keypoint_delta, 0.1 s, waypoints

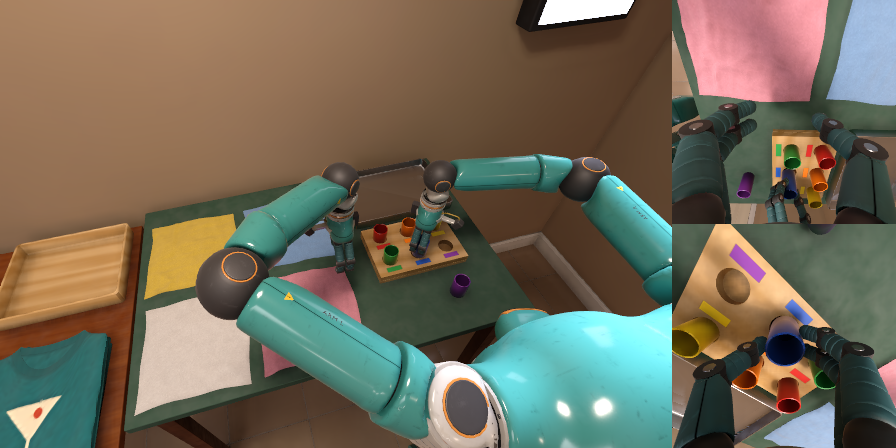R 224 756 596, 0 100 0, -48 0 -88, 33, tips 0 -25 145, 12 24 147, -12 24 146. L -2 687 508, -2 100 1, -26 -1 97, 61, tips 0 40 146, 12 -38 147, -12 -39 147. Base. Camera 1685, -1 75 66, 100 1 0

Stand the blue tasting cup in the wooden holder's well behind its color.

R498500503496501488510501514t500509497i500493498m500495499 L500500500500499500499499500t500499500i500500500m500499500 B500500500
